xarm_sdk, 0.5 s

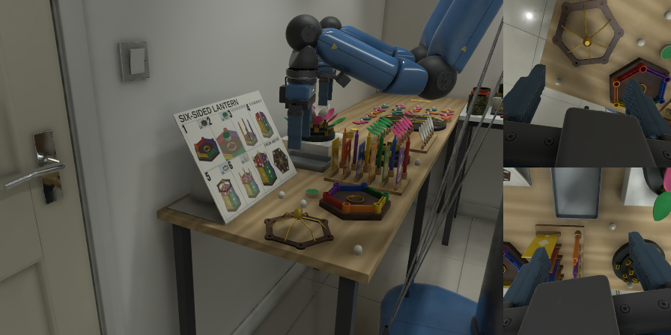R 499 -80 233, 0 0 -100, 0 -100 0, 94. L 483 416 235, 0 0 -100, 0 -100 0, 94. Base. Camera 308 1308 489, 29 -89 -34, -95 -31 0
right.set_servo_cartesian([498.8, -80.0, 233.3, -179.9, 0.0, 0.0])
right.set_gripper_position(850)
left.set_servo_cartesian([483.1, 416.5, 235.1, -179.9, 0.0, 0.0])
left.set_gripper_position(850)
base.move(0.0, 0.0, 0.0)

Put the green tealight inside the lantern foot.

right.set_servo_cartesian([498.2, -79.1, 233.5, -180.0, 0.0, 0.0])
left.set_servo_cartesian([482.5, 417.4, 234.8, -180.0, 0.0, 0.0])
base.move(-26.6, 96.0, -4.6)
